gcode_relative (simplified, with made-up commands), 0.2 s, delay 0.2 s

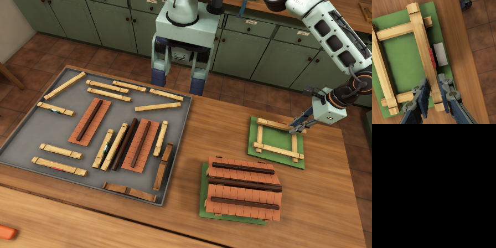R 399 555 67, 0 -11 -99, -100 2 0, 19. Base. Camera 847 174 671, -49 -5 -87, -23 97 8

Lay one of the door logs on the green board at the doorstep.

G91 G1 X0.2 Y-0.3 Z-2.2 A0.0 B0.0 C0.0 S0.0
